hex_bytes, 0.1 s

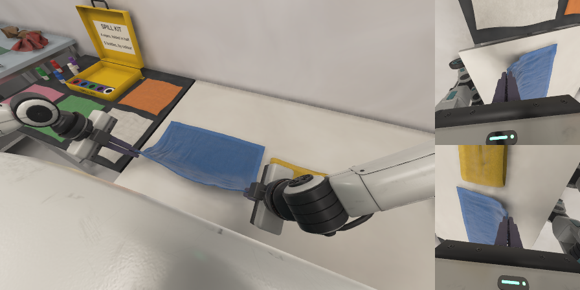R 93 459 153, -15 92 36, -33 30 -90, 3. L -287 459 294, 34 92 18, 33 -30 89, 3. Base. Head 20 54. Camera 1350, 0 81 58, 100 0 0

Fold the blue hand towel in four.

8098BF8047E57F5812FF780574C80482280B7FAFFF800800800800800
